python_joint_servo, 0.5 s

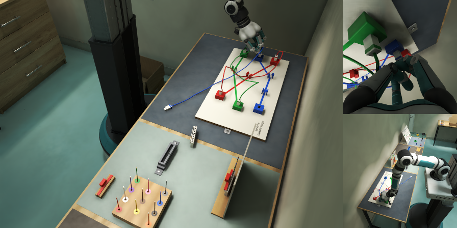R joints -17 63 111 31 -35 -6, 613 97 844, 64 -11 -76, 76 -10 65, 19, tips 0 29 98, 6 4 141, 6 -10 116, -5 -11 115, -6 4 141. Torso joints 839. Base. Camera 511 -1080 1582, -19 65 -73, 96 28 -1
arm.servo_j([-0.303, 1.091, 1.944, 0.534, -0.607, -0.105])
arm.gripper.move(0.019)
arm.move_thumb(0.000, 0.029, 0.098)
arm.move_index(0.006, 0.004, 0.141)
arm.move_middle(0.006, -0.010, 0.116)
arm.move_ring(-0.005, -0.011, 0.115)
arm.move_little(-0.006, 0.004, 0.141)
torso.move(0.839)
base.move(0.000, 0.000, 0.000)

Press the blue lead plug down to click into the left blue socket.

arm.servo_j([-0.303, 1.115, 1.930, 0.530, -0.598, -0.101])
arm.gripper.move(0.024)
arm.move_thumb(0.000, 0.028, 0.100)
arm.move_index(-0.014, -0.004, 0.131)
arm.move_middle(-0.009, -0.012, 0.101)
arm.move_ring(0.009, -0.014, 0.100)
arm.move_little(0.010, 0.001, 0.133)
torso.move(0.838)
